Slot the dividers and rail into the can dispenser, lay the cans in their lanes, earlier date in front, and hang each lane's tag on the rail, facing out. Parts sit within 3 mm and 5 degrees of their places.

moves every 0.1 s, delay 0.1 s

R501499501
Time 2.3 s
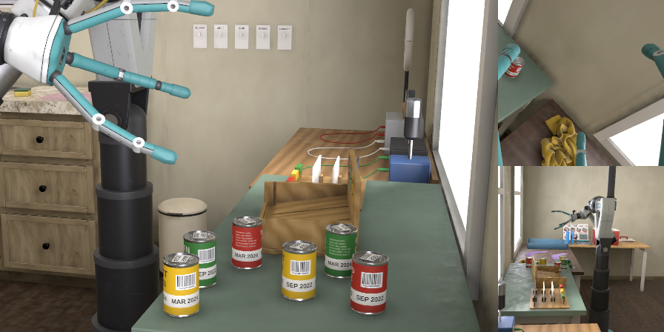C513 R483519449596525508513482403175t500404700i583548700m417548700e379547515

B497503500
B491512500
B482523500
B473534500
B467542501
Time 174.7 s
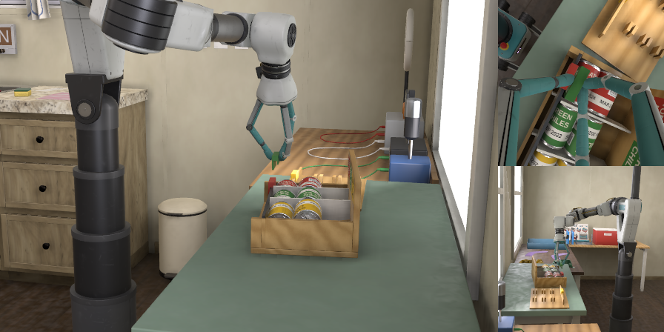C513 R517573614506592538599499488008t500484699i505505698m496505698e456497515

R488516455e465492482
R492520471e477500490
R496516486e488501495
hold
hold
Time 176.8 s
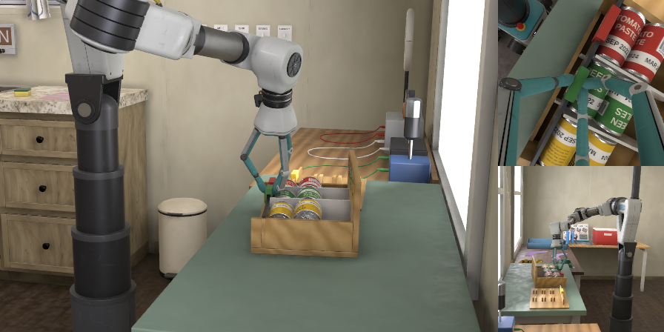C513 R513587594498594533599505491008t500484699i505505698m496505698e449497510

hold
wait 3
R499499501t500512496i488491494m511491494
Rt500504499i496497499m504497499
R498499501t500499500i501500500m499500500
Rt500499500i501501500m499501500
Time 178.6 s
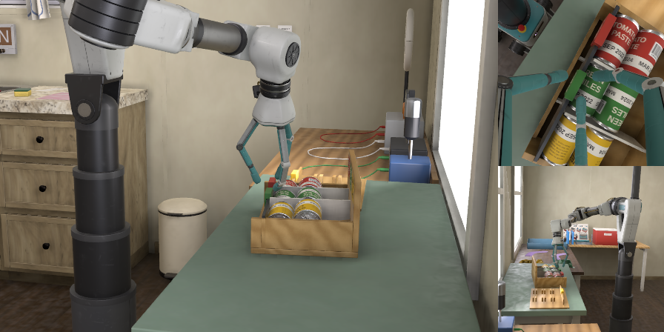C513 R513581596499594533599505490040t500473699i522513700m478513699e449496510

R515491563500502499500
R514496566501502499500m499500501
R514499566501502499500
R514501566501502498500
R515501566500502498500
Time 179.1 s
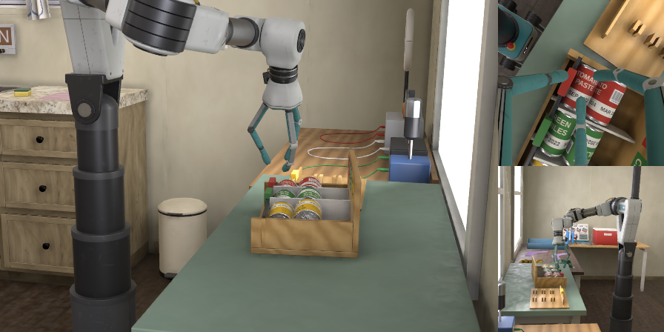C513 R519577623500594534599504487041t500473699i522513700m477513700e467500523

R515502565500503498500e536512544
R514503565e534511546
R514505565501502498500e530511547
R514507565501502498500e528511550
R514509564501503498500
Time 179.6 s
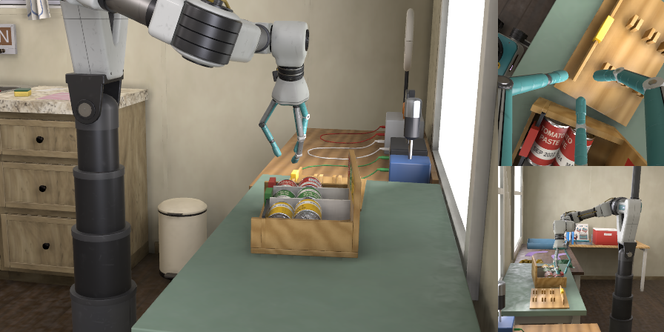C513 R526579651503594534599502484041t500473699i522513700m477513700e484505545

R513511562
R510514550501502498500
R507516536
R504512519
R501506508
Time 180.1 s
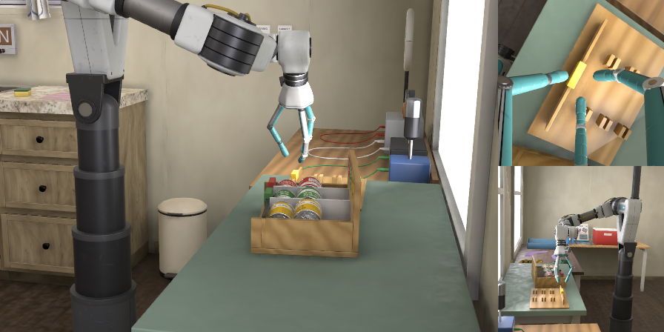C513 R531584676506594534598501481041t500473699i522513700m477513700e492511566

hold
hold
R499499501
R499501501
R499511501
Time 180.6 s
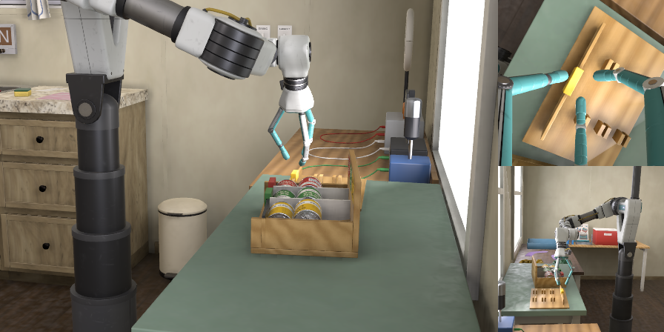C513 R532586677506593535598500481041t500473699i522513700m477513700e492512567

R499522501500500501500
R499529501
R499527501
R499518501e497507502
Re499502500
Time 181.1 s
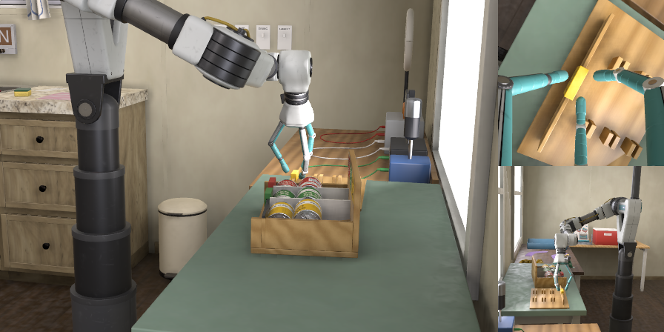C513 R532596677505594535598501481041t500473699i522513700m477513700e490517569

hold
Rt500502501i498498500m503498500
Rt500504501i496497500m505497500
Rt500504500i496497500m505497500
Rt500506500i495498500m505497500
Rt500506500i495498500m505497500
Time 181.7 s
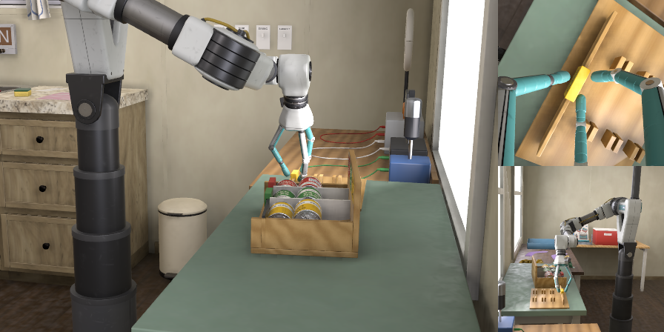C513 R532597677506593535598501481032t500476700i519511700m481510700e490517569

Rt500505500i495498500m505497500
Rt500506500i496497500m505497500
Rt500506500i496497500m505497500
Rt500501500i496497500m501499500
Ri495497500
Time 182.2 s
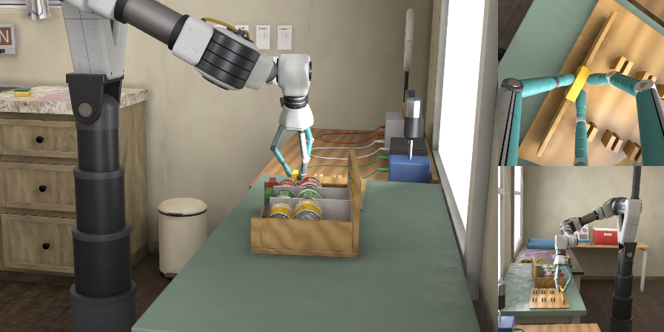C513 R532597677506593535598501481019t500484700i513508700m488508700e490517569

Ri495496499m500499499
Rt500506498m506496498
Rt500513496i491494496m514492495
Rt500519494i483489492m520488492
Rt500520493i481487490m518487491
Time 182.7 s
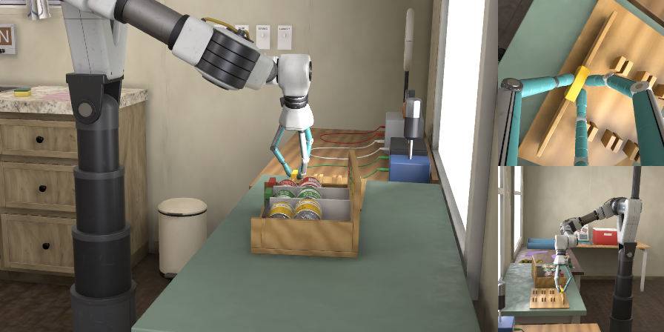C513 R532597677506593535598501481013t500484700i509507700m491507699e490517569

Rt500518493m516487491
Ri485488492
Rm515488492
hold
hold
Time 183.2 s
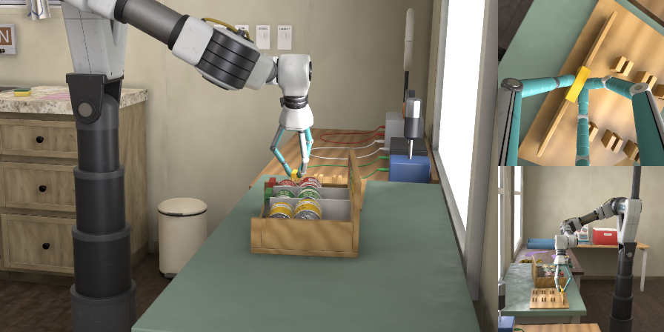C513 R532597677506593535598501481008t500485699i505506698m496506698e490517569

R499489501
R499477499
R497465490
R494461479
R491464463500499500500e494477461
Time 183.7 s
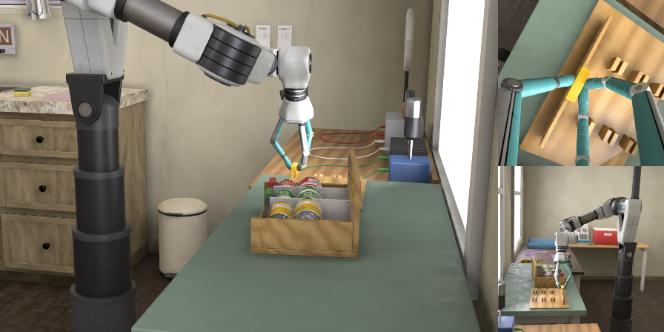C513 R531591676506593535598501481008t500485699i505506698m496506698e491515567

R488469452500498500500
R487476444
R486482441500498500500
R486485440
R485487440499498500500
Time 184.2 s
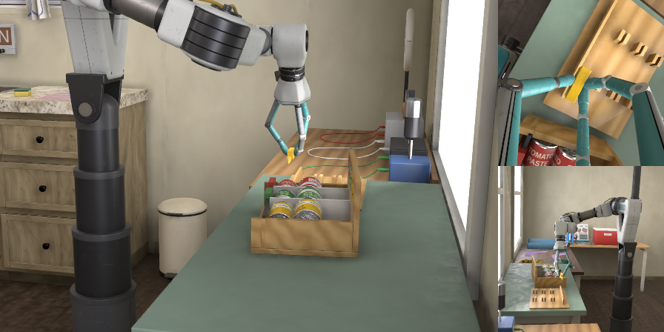C513 R527578655506593535598500483008t500485699i505506698m496506698e485506546

R485489440e466482452
R486490440499498501500
R486492439500498501500
R486493439500498500500
R485494439
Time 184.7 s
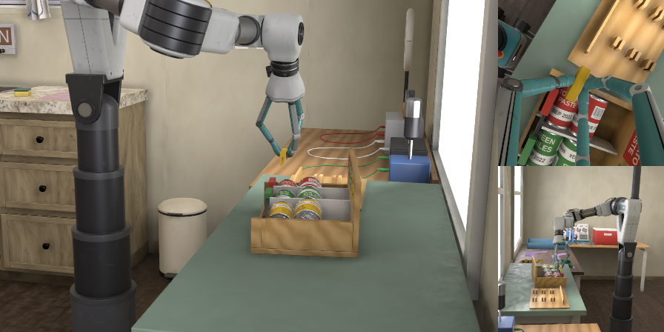C513 R522573628505593535599500485008t500485699i505506698m496506698e469500525

R485495439499498500500
R486495439e454481469
R486497439499498500500
R486499439
R485502439500498500500
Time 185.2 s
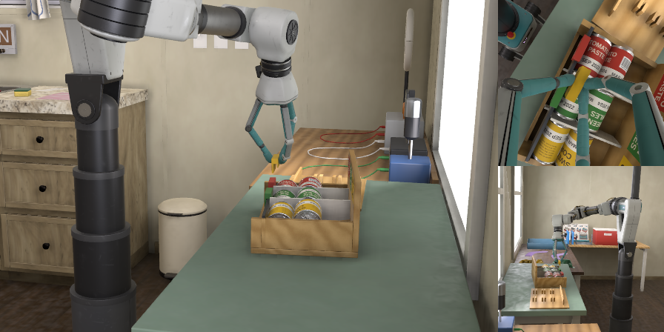C513 R516572600505593535599500488008t500485699i505506698m496506698e449493509

R485508440
R487513444499498501500
R490519457
R493521473
R496516488
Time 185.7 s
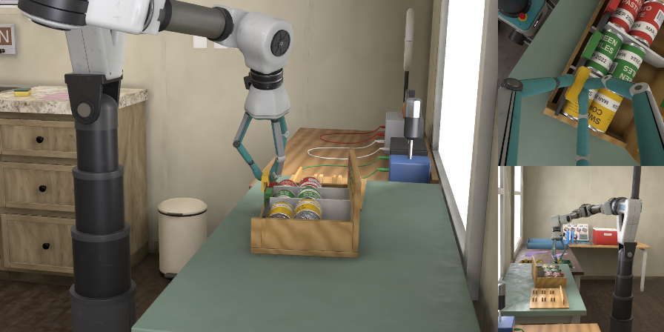C513 R511576574503593536600500490008t500485699i505506698m496506698e431489502

hold
hold
hold
hold
R499499501500500499500
R500500501500500500500
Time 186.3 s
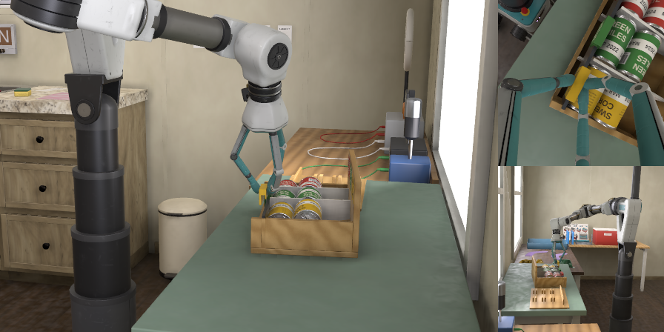C513 R510580570503594535600500490008t500485699i505506698m496506698e430490502

R500502501500500501500
R500504502
R500506502501500501500
R499506502
R499506501
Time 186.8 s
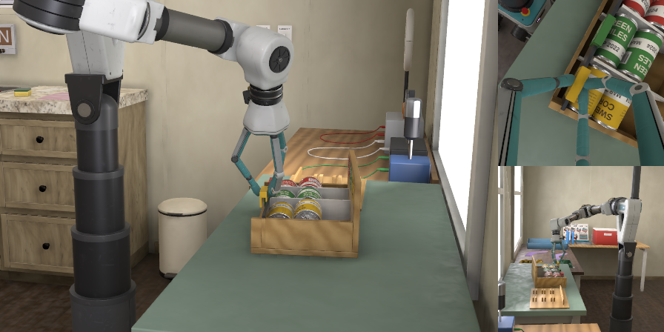C513 R510582571502594535600501490008t500485699i505506698m496506698e431490502

R500505501
R502505501
R502505501
R501505501
R500505501
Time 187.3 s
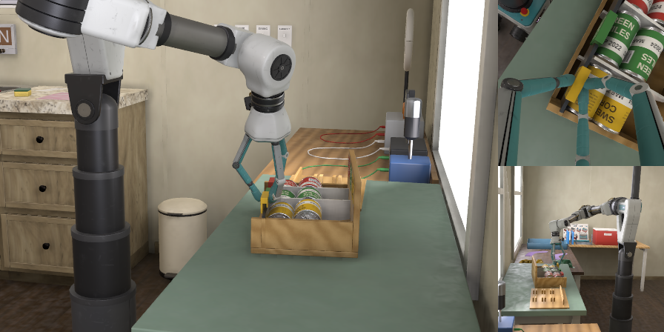C513 R511585571502593536600502490008t500485699i505506698m496506698e432492503

R499505501
R499505501e503499501
R499504501
hold
hold
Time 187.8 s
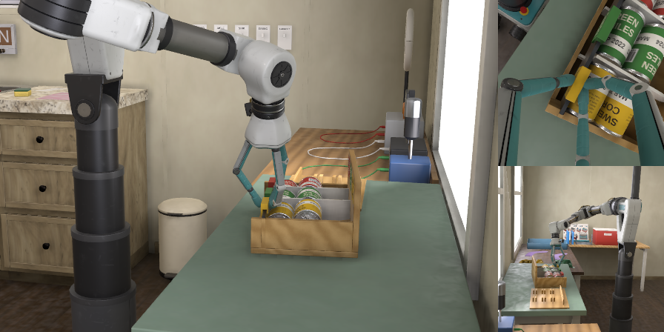C513 R511588570502593536600502490008t500485699i505506698m496506698e432492503

hold
R499498502t500516495i486489493m513488493
R498498502t500507498i494495497m506495497
Rt500499500i501500500m500501500
R497498501i501500500m499501500
R497497501t500499500i501501500m499500500
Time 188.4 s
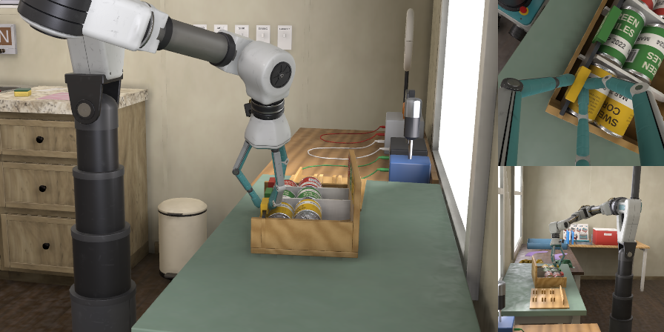C513 R511588571502593536600502490010t500484699i506507698m495507698e432492503

Rt500498500i502501500m498500500
R498495502t500496500i503501500m496501500
R498492502t500502500i502497501m497496501
R499484502499499500500t500504500i500496501m500495501
R500476504498498500500m501496501
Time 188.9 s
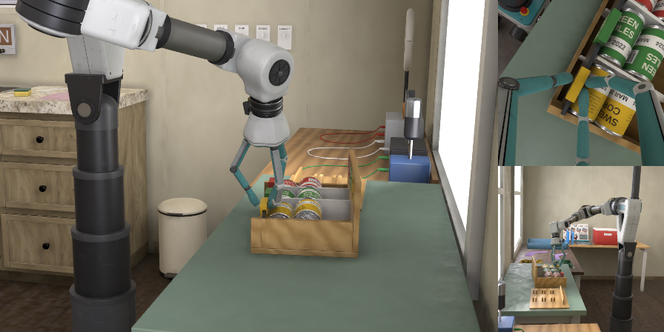C513 R510586571502593536600501490017t500480699i509508699m491509699e431491503

R505470517495493498500t500505500i502500500m504496500
R512470533491488497500t500504500m504496500
R518477547488484496500t500504500m504497500
R522485555487482496500t500505500m504497500e559506524
R523492558486482497500e565506531
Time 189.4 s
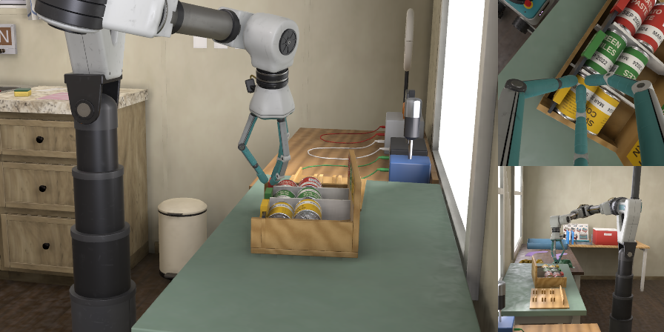C513 R513576579501596528600498503007t500488699i511507699m495503700e440491505

R523496559486481497500t500505500e567505538
R522501558486481498500t500505500e566507545
R521506555487482498500t500505500e560506548
R517512545489485499500t500503499i497498499m504497498
R511515531492488499500t500505498i494496498m506495497
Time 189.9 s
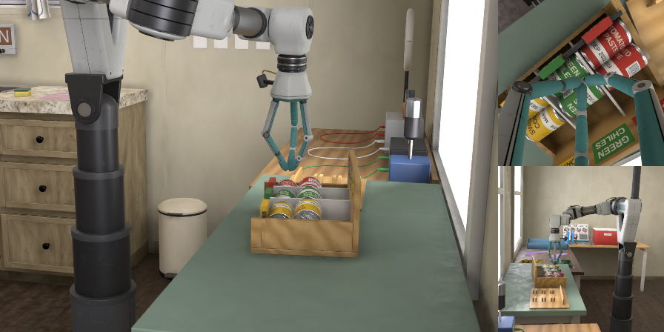C513 R523575603500600507595498532003t500494700i511507699m497503700e470493524

R505512516
R501506506498496500500
R499501501
hold
hold
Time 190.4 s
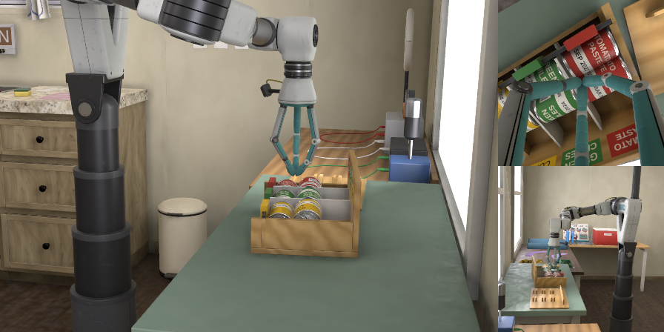C513 R526580610500600500591500542000t500494700i508504698m498503700e479495533

R499504501t500504498
R499509501
R499513500m505496497
R499514500
R499514500500501499500
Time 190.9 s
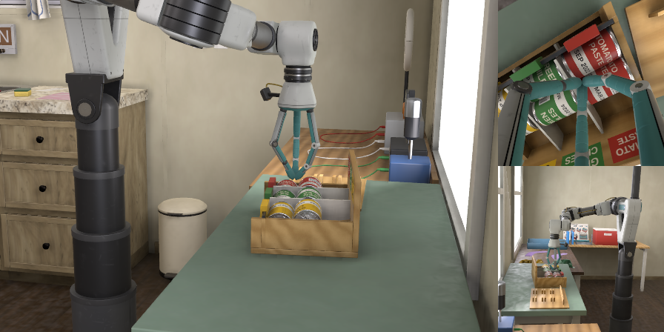C513 R526583610500600500591500542000t500494699i508504698m498503700e478497533

R499512501t500503499
R499508499m505496498
R499503498500500500500
R499500497
R499499497
